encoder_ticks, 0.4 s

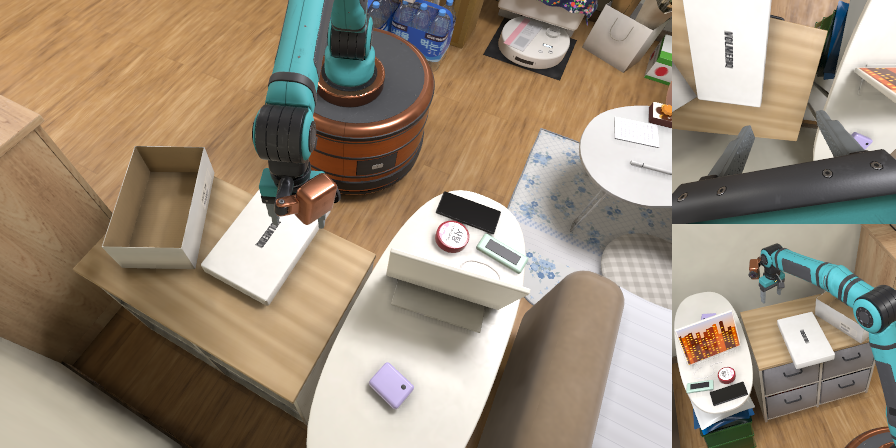R joints -20 24 81 3 70 -4, 854 298 841, 7 7 -100, -39 92 4, 80. Camera 1209 577 1580, -45 -24 -86, -48 88 0
1821,2320,2970,2077,2843,2005,80

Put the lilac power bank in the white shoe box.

1774,2414,2861,2110,2816,1857,80
